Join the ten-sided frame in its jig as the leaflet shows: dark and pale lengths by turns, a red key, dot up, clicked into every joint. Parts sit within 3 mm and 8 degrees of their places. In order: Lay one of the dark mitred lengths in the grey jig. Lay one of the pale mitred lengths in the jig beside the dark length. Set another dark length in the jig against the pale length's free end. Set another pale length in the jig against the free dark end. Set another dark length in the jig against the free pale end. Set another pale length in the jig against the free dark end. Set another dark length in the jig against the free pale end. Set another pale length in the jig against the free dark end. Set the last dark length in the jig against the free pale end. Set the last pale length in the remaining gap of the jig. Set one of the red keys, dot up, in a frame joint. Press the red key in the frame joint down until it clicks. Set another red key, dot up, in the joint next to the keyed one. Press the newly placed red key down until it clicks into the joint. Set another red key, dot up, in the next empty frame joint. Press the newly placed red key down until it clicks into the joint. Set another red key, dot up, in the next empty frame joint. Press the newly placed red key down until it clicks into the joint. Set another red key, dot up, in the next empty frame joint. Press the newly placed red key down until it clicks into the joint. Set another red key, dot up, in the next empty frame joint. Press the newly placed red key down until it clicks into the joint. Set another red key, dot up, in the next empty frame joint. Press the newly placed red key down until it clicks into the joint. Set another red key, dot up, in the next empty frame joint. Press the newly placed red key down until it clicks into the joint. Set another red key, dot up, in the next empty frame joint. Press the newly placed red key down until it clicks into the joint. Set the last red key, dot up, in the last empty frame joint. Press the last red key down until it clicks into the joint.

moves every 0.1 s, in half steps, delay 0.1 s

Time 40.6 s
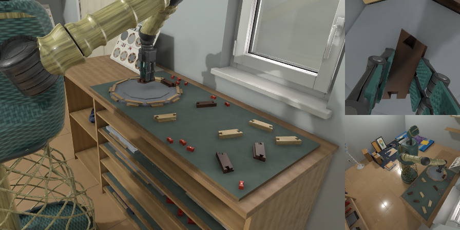C527 R471631617500600499567499426033e498516519

R453498592502530499500e445516578
R456502584502532499500e447518571
R464508571502530499500e454518560
R480518544500526500500
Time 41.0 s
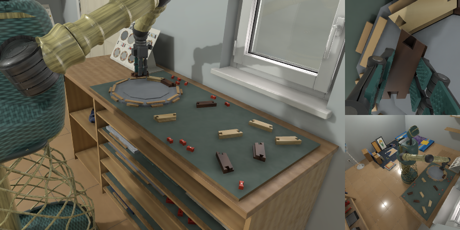C527 R461632637500600500547500412033e486520534

R492522520500522500500
R498514505502514499500
hold
hold
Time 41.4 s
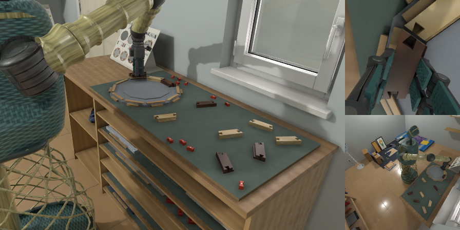C527 R459635641500600500535500406033e484521538

hold
hold
hold
R502500499
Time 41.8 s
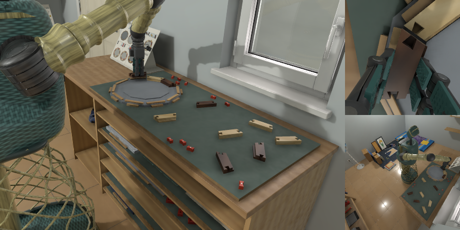C527 R459635641500600500535500406033e484521538

hold
R502500499
hold
R499498498
hold
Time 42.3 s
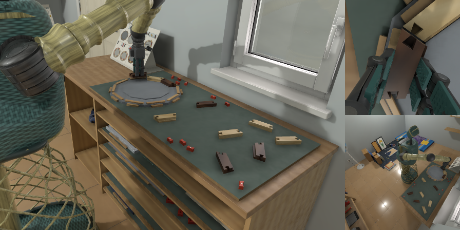C527 R459635641500600500535500406033e484521537

R500504500
R499512498
R499520498
R502524499
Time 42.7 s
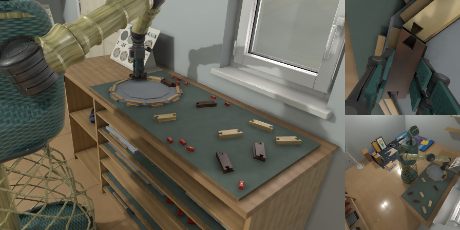C527 R459638640500600500535500406033e484522538

R502522499
R500516500
R498508501
Re506510500
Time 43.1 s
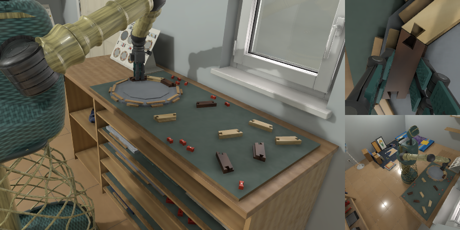C527 R460641641500600500535500406033e484524539

hold
hold
R500502500500498500521
hold
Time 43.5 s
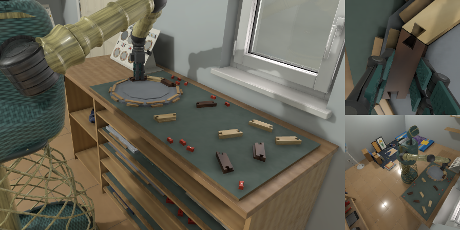C527 R460641641500600500535500406033e485525539

R500500500500500500500
hold
R500496500
R500488500
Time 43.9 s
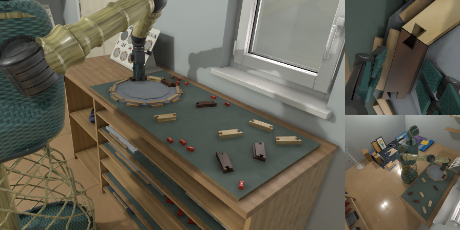C527 R460641641500600500536500407054e485525539

R501476497
R506464481
R513458461
R525468435500502500500e531456444
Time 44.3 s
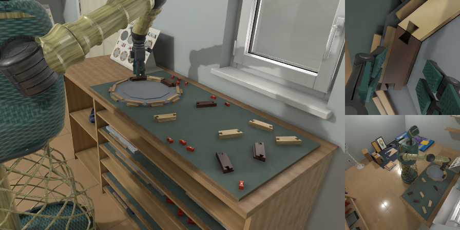C527 R461635637500600500536500407054e486519534

R532486414e539460432
R538496405e541464427
R537500403e539468426
R537500403e537470427
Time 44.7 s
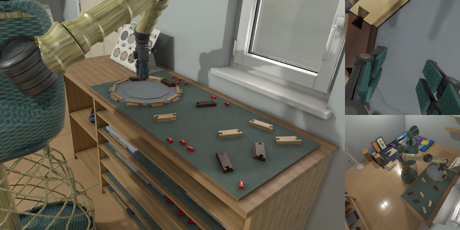C527 R469633617500600501535501406054e495510519

R537500403498502501500e534472426
R539498403e531474422
R539500403e530476421
R538500405e529478421
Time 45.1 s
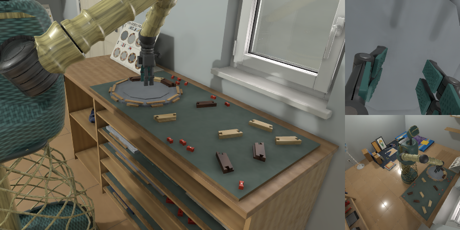C527 R477633596500600501534501406054e502504501

R538500405498502501500e524480421
R536500406e522482420
R535500404e520484416
R535500404e518486417
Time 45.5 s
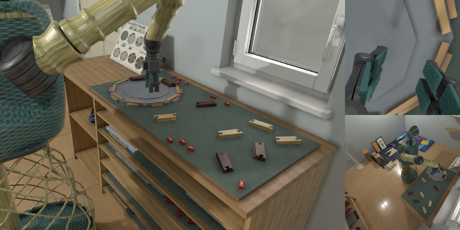C527 R484633577499600500533501406054e506501488

R536500406499502498500e517488413
R538498405e514490412
R537500403e511492409
R535500404498500501500e509496407
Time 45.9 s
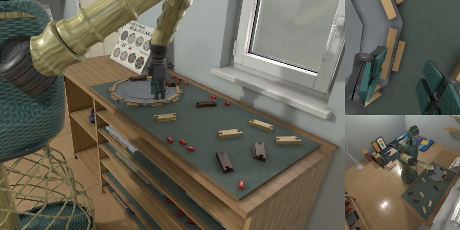C527 R492633556500600501533501405054e509498468

R536500406e506498406
R534504413498502501500e504502413
R530508421e504506424
R520518444e504508454
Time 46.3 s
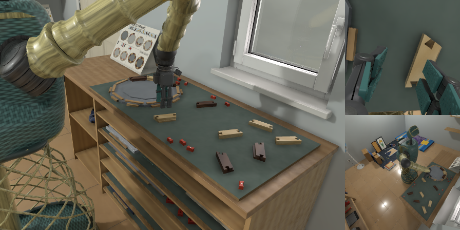C527 R500634534499600501532501405054e511498443

R514522467e504510482
R506516487e503506497
Re501502502
R498500501
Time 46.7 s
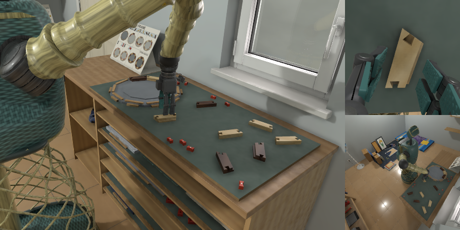C527 R502637530499600500532500405054e512500440

hold
hold
hold
R499498503
hold
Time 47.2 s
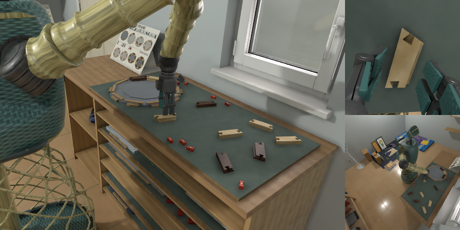C527 R502637530500600500532500405054e512500441

R499500503
hold
hold
hold
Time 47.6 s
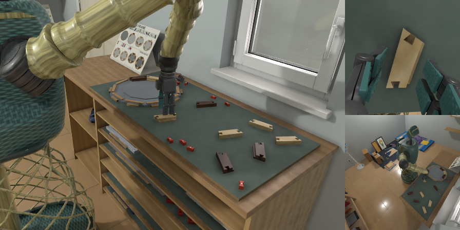C527 R502637530500600500532500405054e512500441

R499514498
R499530496
R499534498e511516517
R500530500e512516515
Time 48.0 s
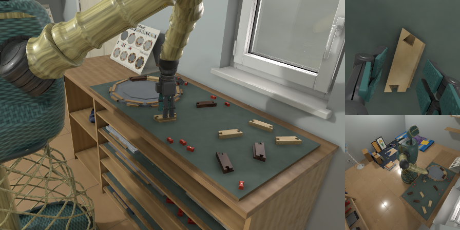C527 R502642530500600500532500405054e513502443

R500518500e507510508
Re501502502
hold
R500498500500500500460
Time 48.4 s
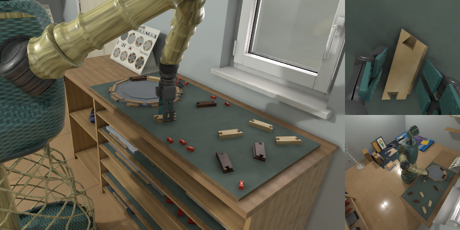C527 R502644530500600500532500405054e514503445

R500500500500500500460
R500500500500500500460
R498500501499500498460
hold
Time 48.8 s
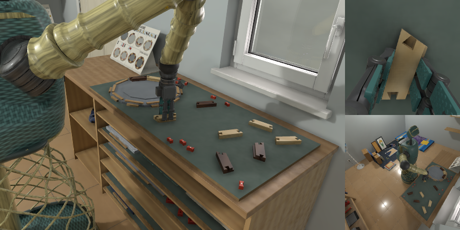C527 R502644530500600500532500405033e514503445

R498500501500500500500
hold
hold
R500488500
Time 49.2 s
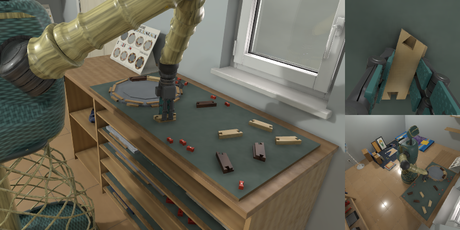C527 R502644530500600500532500405033e514503445

R499474503
R493454511500494500500e490484484
R484444525500488500500e488482491
R467452550500486500500e489482528
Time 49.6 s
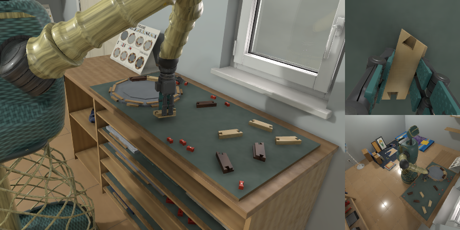C527 R500636532500600500536500407033e512499442

R453468575500484500500e489484564
R448484585500484500500e492492584
R447494588500486500500e495500589
R444500586501486502500e493504592
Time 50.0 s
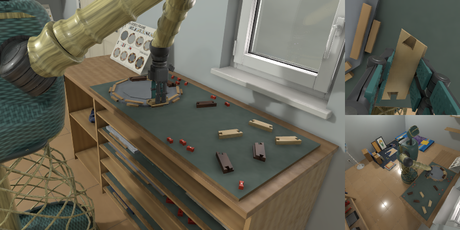C527 R490631549500600499546499411033e510497459

R444500586501484502500e491506591
R445500588503484501500e488508588
R445500588502486499500e483510587
R443500587502486499500e483514587
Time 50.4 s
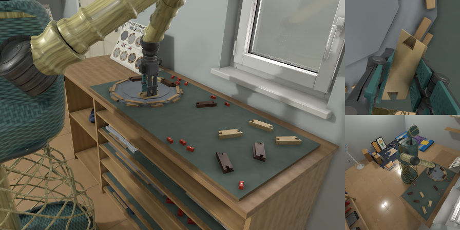C527 R478631568500600499556499417033e507498480

R445500588500484500500e480516586
R447500588501484502500e477516583
R444500586503486501500e476518579
R444498586502486499500e475520577
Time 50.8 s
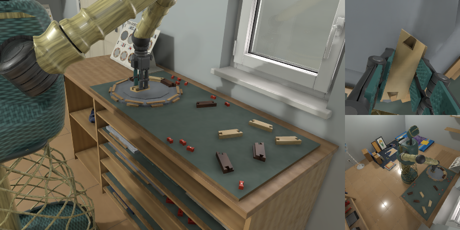C527 R466631588500600499565500424033e502502498

R446500586502484499500e473524576
R447500588502484499500e470524575
R444500586500486500500e467526574
R444498586500486500500e465526573
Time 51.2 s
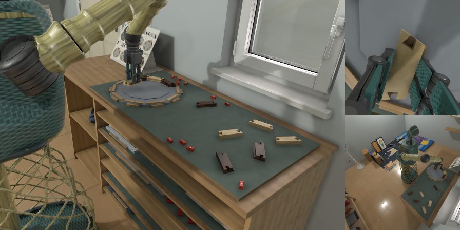C527 R454631607500600499574499432033e495507516

R446500584503486501500e465528568
R451504576503484501500e467528561
R460510564502484499500e471530553
R475516541502488499500e482526537
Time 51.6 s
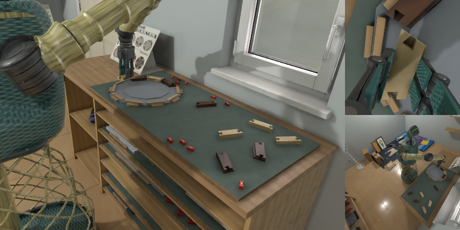C527 R443632623500600499581500441033e488514530

R487520522502490499500e493522522
R496514506e501514508
Re501504502
hold
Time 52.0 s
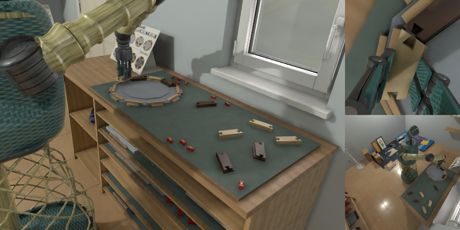C527 R441635626500600500583500445033e487517532

hold
R500500500
hold
R502500499
R501500497
hold
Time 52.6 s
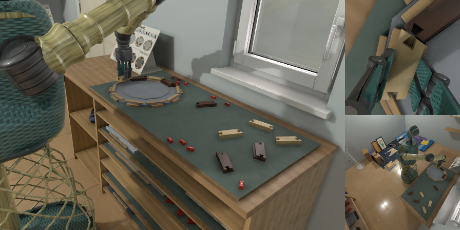C527 R442635626500600500583500445033e487517532

hold
hold
R500508500
R502518499500498500500
R503524501
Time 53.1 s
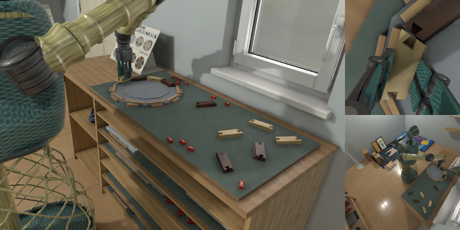C527 R442637626500600500584500445033e487518533

R503524501
R501520502
R499512503
R498506501
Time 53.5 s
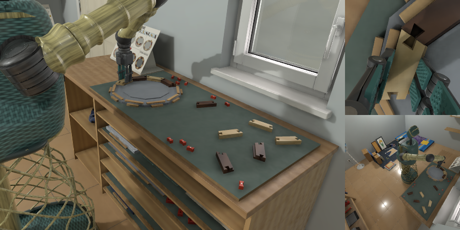C527 R442641626500600500584500446033e487520534

hold
hold
R498502501500500500521
hold
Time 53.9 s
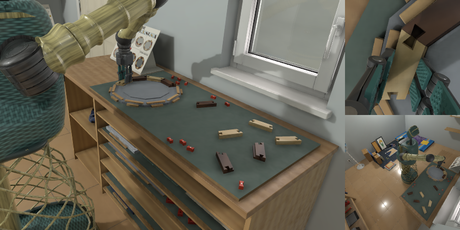C527 R442642626500600500584500446037e487520534

hold
hold
R499492498
R500482500
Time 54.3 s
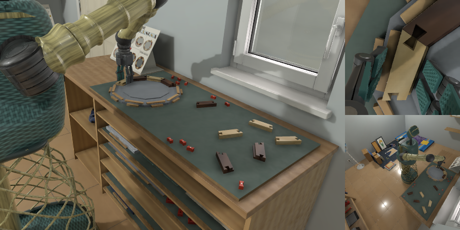C527 R442642626500600500584500446054e487520535

R507468491500498500500e510484481
R516458475500494500500e521476465
R531462452500492500500e532472448
R546478428500490500500e543474431
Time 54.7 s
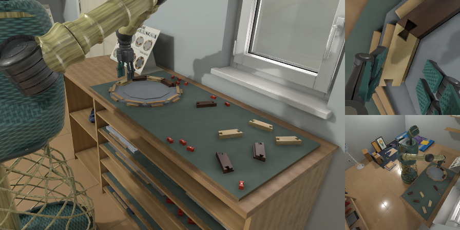C527 R446634621500600500586500449054e491515527

R556492414500490500500e549478420
R560498408498490501500e551482417
R560498408498490501500e548484416
R559500410500490500500e545486413
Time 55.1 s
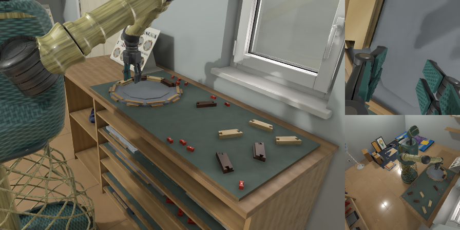C527 R458632601500600500590500456054e501510509

R558502408498490501500e542490412
R560500408498490501500e539492409
R561498410497492499500e538494405
R560500408499492498500e532496403
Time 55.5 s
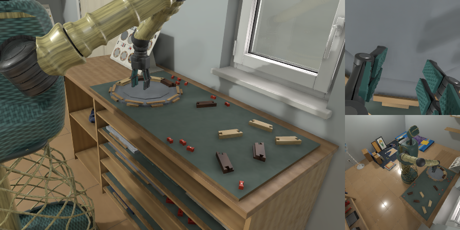C527 R471633581500600500593500462054e510509489

R560500408500490500500e529498400
R559500410498490501500e525500401
R559500410498490501500e521502401
R557500411497490499500e518506399
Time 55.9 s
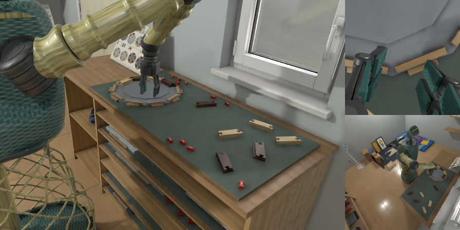C527 R484633561499600501595501469054e516509466

R559500410497490499500e515508396
R559500410499490498500e509510392
R560500408500490500500e504512390
R558500408498492501500e500514391
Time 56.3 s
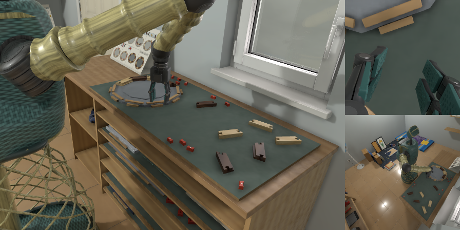C527 R497633541500600501597501477054e519511441

R559498410497492499500e497518393
R559500410497490499500e492522392
R561500410497490499500e488522392
R561498410499490498500e481524392
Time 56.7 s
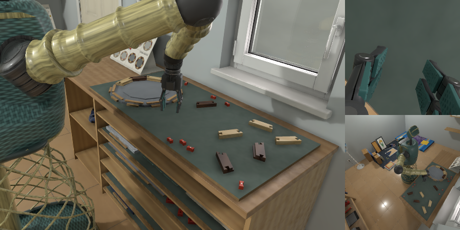C527 R510633522499600500599501484054e517516417

R558500408499490498500e478528393
R558500408498490501500e473530399
R561500410498490501500e470534402
R561498411497492499500e469540403
